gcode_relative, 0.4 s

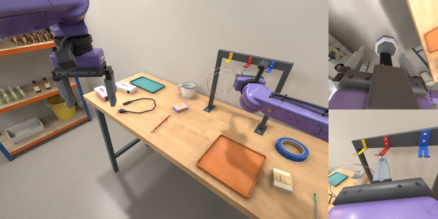R 767 -385 274, 96 -29 0, -29 -96 0, 0. L 498 155 328, 0 0 -100, 0 -100 0, 94. Camera 138 -6 545, 82 -5 -57, -6 -100 0

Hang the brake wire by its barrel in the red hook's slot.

T1 G91 G1 X0.2 Y-0.4 Z-0.4 A0.0 B0.0 C0.0 S29.1
